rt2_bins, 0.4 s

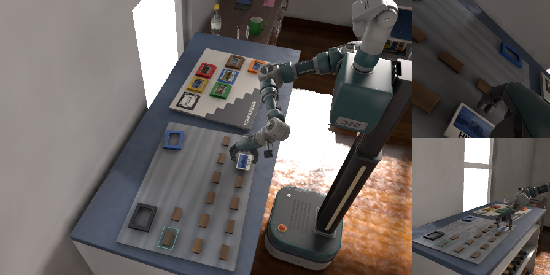R 379 221 34, -1 -1 -100, 100 9 -1, 66, tips 15 6 125, 23 86 125, 6 87 125, -10 40 66, -21 39 60. Base. Camera 263 1086 1144, 20 -63 -75, -95 -32 1

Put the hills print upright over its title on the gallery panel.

0 128 128 122 128 128 128 117 128 132 128 128 123 128 128 123 128 128 128 128 128 128 128 128 128 128
